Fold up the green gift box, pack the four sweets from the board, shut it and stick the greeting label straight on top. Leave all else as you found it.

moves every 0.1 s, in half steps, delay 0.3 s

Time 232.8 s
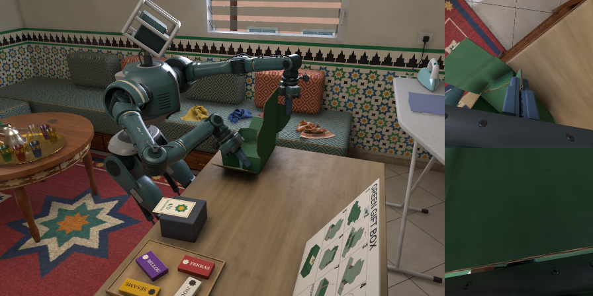C528 R524674540563571469544500590002e440644502 L568640590498600499527500404003e520602646

L499500504501492498500
L499500509501482498500
L496500512501470498500
L496500516501462498528
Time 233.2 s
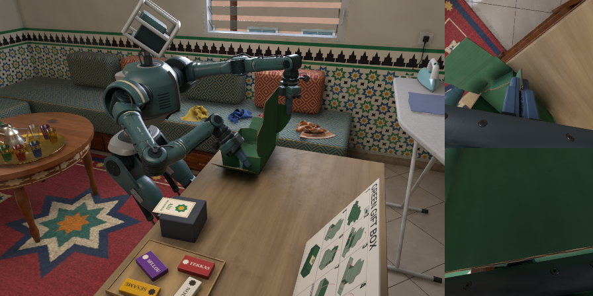C528 R524674540563571469544500590002e440644502 L568640590498600499528500404003e520602646

L492500519500454500500
L490502520500448500500
L486502517500444500500e506498536
L486502517502446501525
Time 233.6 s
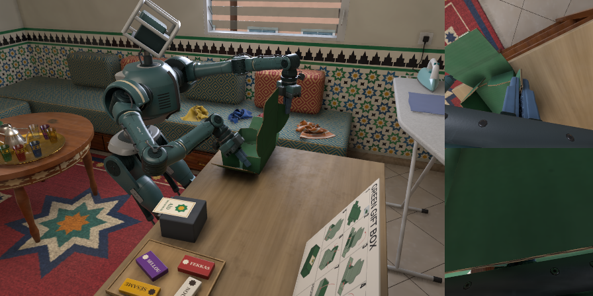C528 R524674540563571469544500590002e440644502 L567640593499600499549500413008e521602650

L488500513503452502500
L493500510504460505500
L497500510504472508500
L502502514503480507500
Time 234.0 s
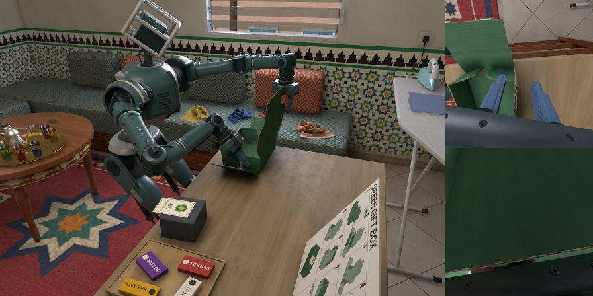C528 R524674540563571469544500590002e439644502 L564640597499600499576500435039e523602657

L509502529502486504500
L516500543502488504500
L518500550500492503500
L517500544502494501500
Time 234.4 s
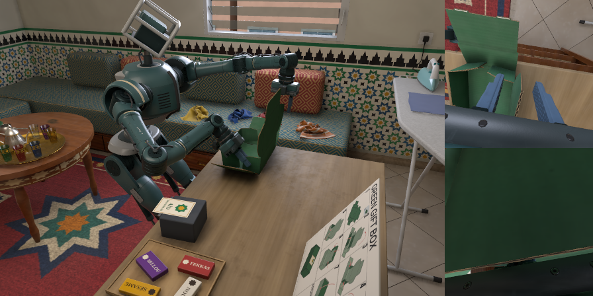C528 R524674540563571469544500590002e439644502 L564641600494600501589506455046e523603657

L510500527502496501500
hold
L500500500
hold
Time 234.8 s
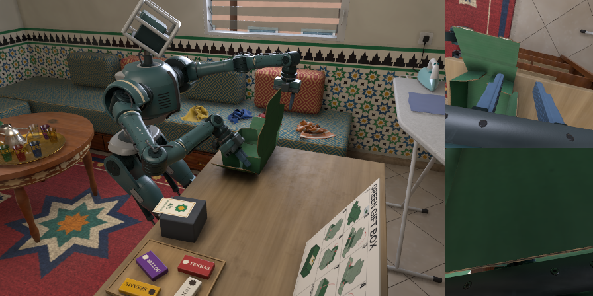C528 R524674540563571469543500590002e439644502 L567640609493600502592507460046e524603663

L500502500500498500493
L498502506498492503500
R500506500 L492504514496482509493
L488506523494470518493
L485508531490462525493e502510536
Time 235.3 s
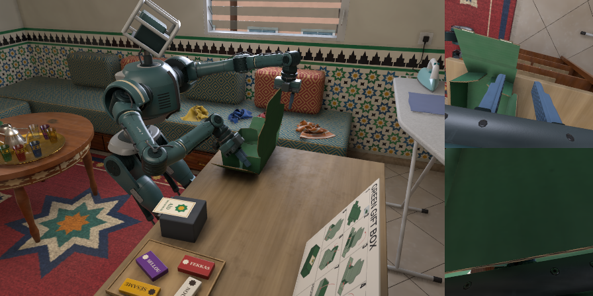C528 R524674540563571469543500590002e439644502 L567641610492600502592508462039e524603664

L483510534487456528493
L480508538489452529494
L480508538488450531500
L483508537488448531500
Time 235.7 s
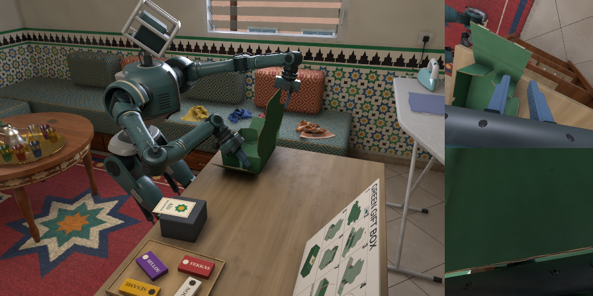C528 R524674540563571469543500590002e440644502 L565642615479597493597519483025e524605669

L483510537488448531500
L484512536488450531500
L485518534488450531500
L488526531488450531500e478530568
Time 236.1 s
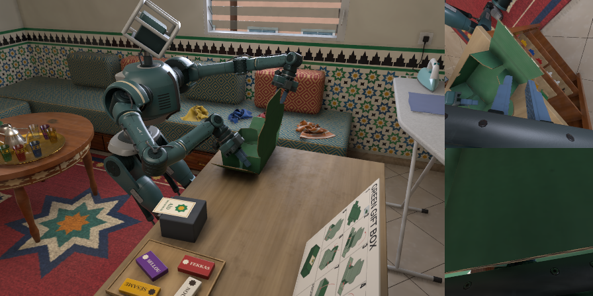C528 R524674540563571469543500590002e440644501 L561643622466591476592538511022e523611682

L490538527491450530500e475526566
L491546526491450530500
L493550527490452527500
L494548525490454525500
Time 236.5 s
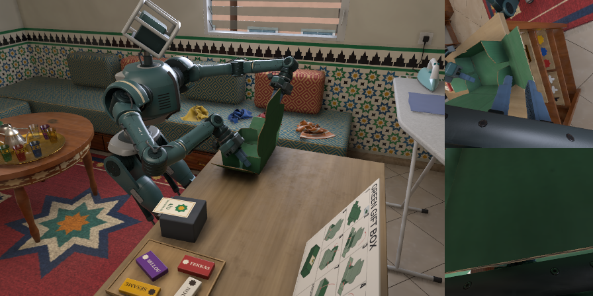C528 R524674540563571469543500590002e439644501 L558647630459578452569561540022e520618696

L495542521492462521500
L497538515494470518500
L499542509493480513500
L499552504494486508500
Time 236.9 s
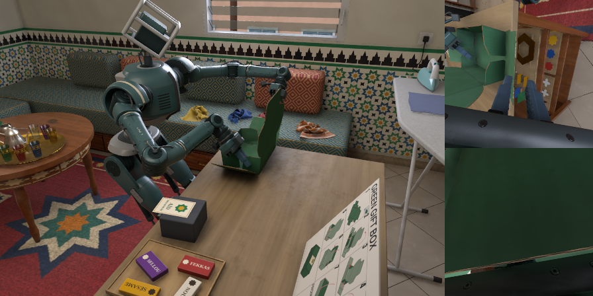C528 R524674540563571469543500590002e440644501 L556657636465566434539574554022e513624709

L497556500495494506500
L498552499495498504500
L500534497
L500514500
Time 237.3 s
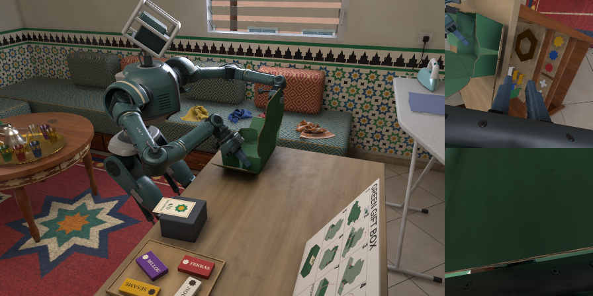C528 R524674540563571469543500590002e440644501 L556667637469561427524580556022e508628715

hold
hold
L497498483499500502507
L493496465496500502531
L483498446493502503500
